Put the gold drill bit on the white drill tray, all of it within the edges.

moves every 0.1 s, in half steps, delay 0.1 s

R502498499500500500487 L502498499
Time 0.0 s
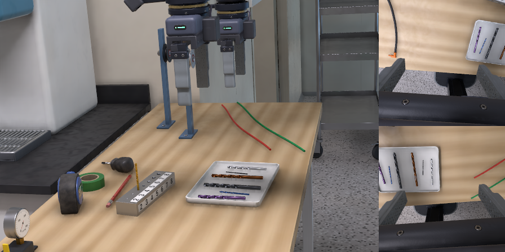C517 R518575574500600500525500597110e591494593 L496563497500600500525500597110e563492458

R494508496501496506500
R481522489502490513473
R466534476505486520500
R455540462506482526475
R448540452504480531500
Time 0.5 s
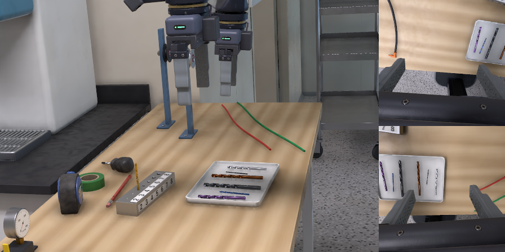C517 R511582570487599502516500599070e588495592 L496563497500600500525500597110e563492458

R444540443502478532487
R444538438502478532500
R443536432500478533487
R442534430498480532500
R440532431498480532486
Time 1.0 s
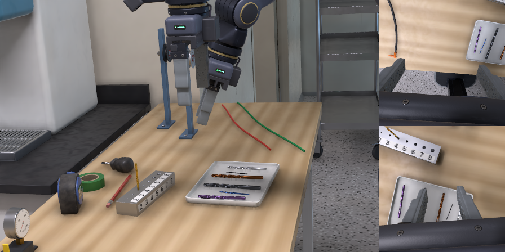C517 R495593553459591498496500600044e579498584 L496563497500600500525500597110e563492458

R440532431498478532500
R440528436496478533500
R442528444493480532500
R445528455492480530500
R453526467493482528500
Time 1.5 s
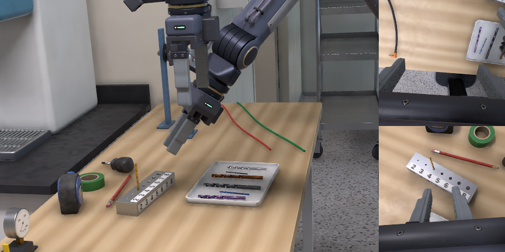C517 R479601537437576485477500597030e569503568 L496563497500600500525500597110e563492458

R465518479494486520500
R480506490495490513500
R493500499499496507500
hold
hold
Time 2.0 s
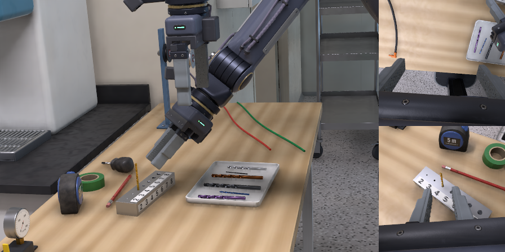C517 R474604534430568478469500595030e567506554 L496563497500600500525500597110e564492458

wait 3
R504498503
hold
hold
R502500499498500501496
R492506497495500509500
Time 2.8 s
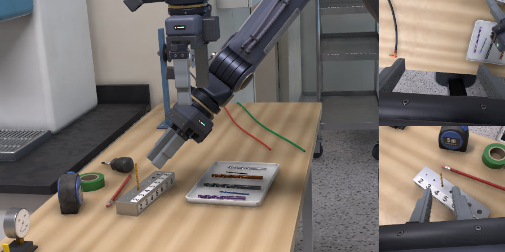C517 R474604534430568478469500595030e567506554 L496563497500600500525500597110e563492458

R481512493494500516491e494536410
R475512490493500523500e493550401
R474506492492502526493e490554418
R479502497493502521500e489544445
R483498497494500516500 L504498503
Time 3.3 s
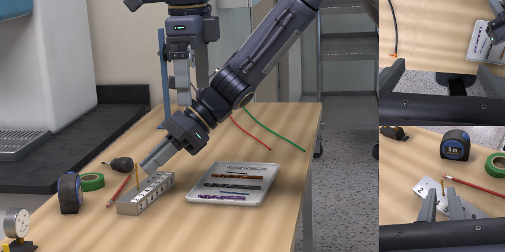C517 R468607533420554475470500595016e565517534 L496563497500600500525500597110e563492458

R492498497
hold
hold
R504498503500500500484
hold
hold
